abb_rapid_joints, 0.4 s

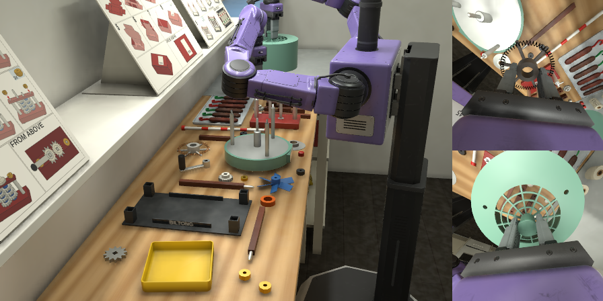R joints 149 58 54 91 69 134 -74, 471 -357 319, 0 0 -100, 79 -62 0, 35. L joints 97 17 108 97 47 139 81, 421 -7 229, 0 0 -100, 78 -62 0, 43. Torso joints 728. Base. Camera -136 1528 704, 36 -84 -41, -92 -39 -3
T_ROB_R: MoveAbsJ [149.0,57.8,53.6,90.9,68.8,134.0,-74.2], vmax, fine, tool0;
T_ROB_R: g_MoveTo 34.8;
T_ROB_L: MoveAbsJ [97.2,17.0,107.6,97.1,46.5,138.8,81.1], vmax, fine, tool0;
T_ROB_L: g_MoveTo 43.0;
Set_torso [727.5];
Set_base [0.0,0.0,0.0];

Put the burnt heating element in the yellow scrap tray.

T_ROB_R: MoveAbsJ [149.1,57.6,53.6,90.8,68.8,134.2,-74.3], vmax, fine, tool0;
T_ROB_R: g_MoveTo 24.9;
T_ROB_L: MoveAbsJ [96.0,29.5,108.7,107.6,48.4,139.6,78.7], vmax, fine, tool0;
T_ROB_L: g_MoveTo 33.1;
